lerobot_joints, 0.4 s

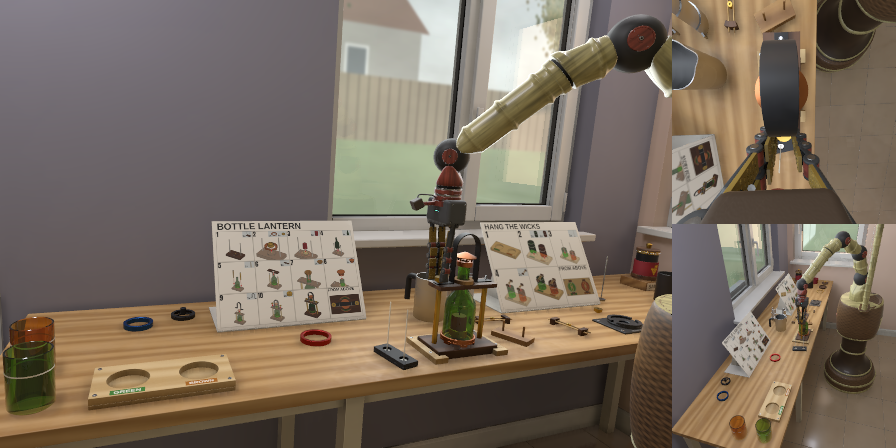R joints -51 20 27 84 0 48 139, 414 481 203, 0 1 -100, -100 -4 0, 22. Torso joints 201. Base. Camera -541 1095 486, 93 -33 -16, -33 -94 6
{"j1.pos": -51.4, "j2.pos": 19.7, "j3.pos": 27.3, "j4.pos": 84.2, "j5.pos": 0.0, "j6.pos": 48.1, "j7.pos": 139.1, "grip.pos": 17, "t1.pos": 201.1, "forward.pos": 0.0, "left.pos": 0.0, "turn_left.pos": 0.0}

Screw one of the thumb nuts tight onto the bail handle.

{"j1.pos": -51.5, "j2.pos": 19.7, "j3.pos": 27.3, "j4.pos": 84.2, "j5.pos": 0.0, "j6.pos": 48.2, "j7.pos": 139.6, "grip.pos": 28, "t1.pos": 201.1, "forward.pos": 0.0, "left.pos": 0.0, "turn_left.pos": 0.0}
